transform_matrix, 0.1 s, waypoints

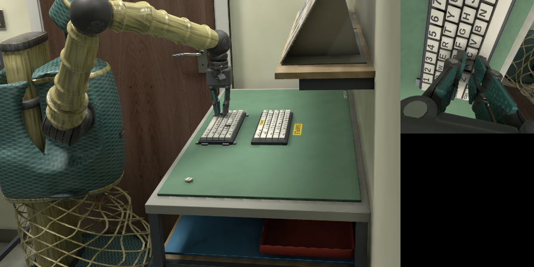R 605 -134 53, 0 -1 -100, -100 9 0, 16. Base. Camera 805 -1936 600, -14 93 -33, 99 13 -7
matrix: -0.087 -0.996 -0.003 0.605 -0.996 0.087 -0.006 -0.134 0.006 0.002 -1.000 0.053; gripper: 0.016
base: 0.000 0.000 0.000

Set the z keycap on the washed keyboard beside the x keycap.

matrix: -0.087 -0.996 -0.003 0.605 -0.996 0.087 -0.002 -0.135 0.002 0.002 -1.000 0.051; gripper: 0.011
base: 0.000 0.000 -0.001
